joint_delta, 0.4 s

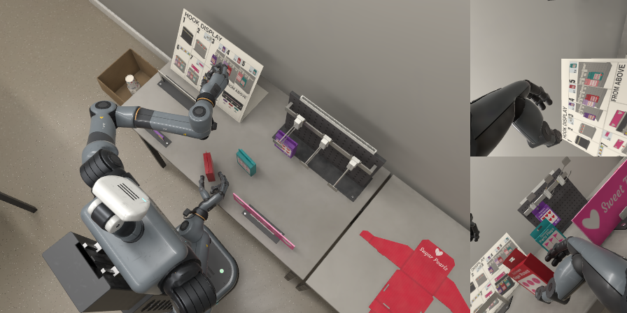R joints -19 11 -51 82 -133 -36 -140, 352 122 57, 53 84 -9, 85 -53 0, 54, tips 17 12 124, 27 82 125, 6 82 124, -13 40 67. L joints 21 59 -40 122 -20 -91 33, 569 341 311, 27 82 -50, -94 11 -32, 54, tips 17 -12 124, 27 -82 125, 6 -82 125, -13 -40 67. Torso joints 694. Base. Camera 176 -340 1584, 19 29 -94, 76 -65 -5

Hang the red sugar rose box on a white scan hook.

R521459504460498504490486t500507500i500492500m500492500r500500499 L500500500500500499500500t500500500i500500500m500500500r500500500 B500500500
